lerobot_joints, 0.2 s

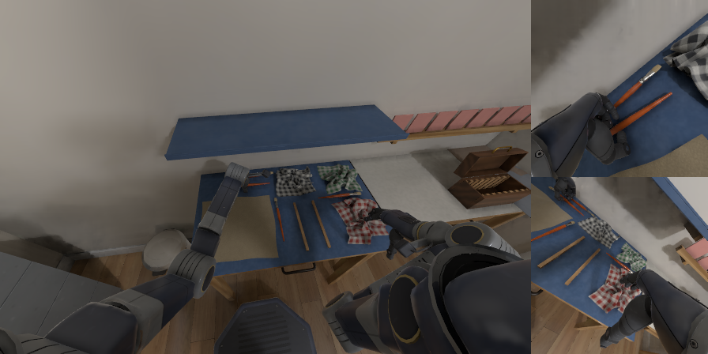R joints 30 6 38 130 34 -115 -49, 277 -385 921, 0 0 -100, 100 0 0, 96, tips 15 -12 123, 21 106 124, 4 106 125, -13 107 122, -28 104 102. L joints -21 39 -5 56 -12 -61 26, 628 3 798, 0 0 -100, -100 4 0, 13, tips 17 -27 106, 17 -67 107, 6 -43 75, -10 -40 66, -21 -39 59. Torso joints 584. Base. Head -9 49. Camera 110 -13 1442, 65 -10 -75, -15 -99 0
{"right_j1.pos": 30.5, "right_j2.pos": 6.4, "right_j3.pos": 37.7, "right_j4.pos": 129.5, "right_j5.pos": 33.7, "right_j6.pos": -115.2, "right_j7.pos": -48.5, "right_grip.pos": 100, "right_thumb_x.pos": 14.9, "right_thumb_y.pos": -11.9, "right_thumb_z.pos": 123.1, "right_index_x.pos": 21.1, "right_index_y.pos": 105.6, "right_index_z.pos": 124.2, "right_middle_x.pos": 3.9, "right_middle_y.pos": 106.2, "right_middle_z.pos": 125.3, "right_ring_x.pos": -12.5, "right_ring_y.pos": 106.7, "right_ring_z.pos": 121.6, "right_little_x.pos": -28.2, "right_little_y.pos": 104.4, "right_little_z.pos": 102.2, "left_j1.pos": -20.6, "left_j2.pos": 39.4, "left_j3.pos": -5.4, "left_j4.pos": 55.8, "left_j5.pos": -12.0, "left_j6.pos": -61.0, "left_j7.pos": 25.9, "left_grip.pos": 14, "left_thumb_x.pos": 17.1, "left_thumb_y.pos": -27.2, "left_thumb_z.pos": 106.1, "left_index_x.pos": 17.4, "left_index_y.pos": -67.2, "left_index_z.pos": 107.5, "left_middle_x.pos": 6.2, "left_middle_y.pos": -43.4, "left_middle_z.pos": 74.8, "left_ring_x.pos": -10.4, "left_ring_y.pos": -40.4, "left_ring_z.pos": 65.6, "left_little_x.pos": -21.2, "left_little_y.pos": -39.2, "left_little_z.pos": 59.3, "t1.pos": 583.7, "forward.pos": 0.0, "left.pos": 0.0, "turn_left.pos": 0.0, "pan.pos": -8.5, "tilt.pos": 48.7}

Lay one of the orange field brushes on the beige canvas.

{"right_j1.pos": 30.4, "right_j2.pos": 6.4, "right_j3.pos": 37.7, "right_j4.pos": 129.5, "right_j5.pos": 33.7, "right_j6.pos": -115.2, "right_j7.pos": -48.5, "right_grip.pos": 100, "right_thumb_x.pos": 14.9, "right_thumb_y.pos": -11.9, "right_thumb_z.pos": 123.1, "right_index_x.pos": 21.1, "right_index_y.pos": 105.6, "right_index_z.pos": 124.3, "right_middle_x.pos": 3.9, "right_middle_y.pos": 106.2, "right_middle_z.pos": 125.3, "right_ring_x.pos": -12.6, "right_ring_y.pos": 106.7, "right_ring_z.pos": 121.6, "right_little_x.pos": -28.2, "right_little_y.pos": 104.3, "right_little_z.pos": 102.2, "left_j1.pos": -20.6, "left_j2.pos": 39.4, "left_j3.pos": -5.4, "left_j4.pos": 55.6, "left_j5.pos": -12.1, "left_j6.pos": -60.8, "left_j7.pos": 26.0, "left_grip.pos": 14, "left_thumb_x.pos": 17.1, "left_thumb_y.pos": -27.1, "left_thumb_z.pos": 106.1, "left_index_x.pos": 17.4, "left_index_y.pos": -67.2, "left_index_z.pos": 107.4, "left_middle_x.pos": 5.9, "left_middle_y.pos": -43.6, "left_middle_z.pos": 74.5, "left_ring_x.pos": -10.4, "left_ring_y.pos": -40.5, "left_ring_z.pos": 65.6, "left_little_x.pos": -21.5, "left_little_y.pos": -39.3, "left_little_z.pos": 59.9, "t1.pos": 583.7, "forward.pos": 0.0, "left.pos": 0.0, "turn_left.pos": 0.0, "pan.pos": -8.6, "tilt.pos": 48.7}
